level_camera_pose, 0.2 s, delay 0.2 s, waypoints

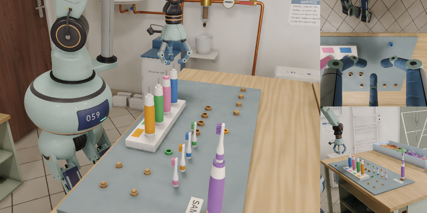R 49 338 1087, 1 100 1, 76 -1 65, 35, tips 0 -25 133, 22 13 132, -22 13 132. Base. Camera 486, 0 43 90, 100 0 0
R512584522501600501576499565035t500500500i500500500m500500500 B500500500

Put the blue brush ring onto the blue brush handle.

R514601538502600504577496564035t500500499
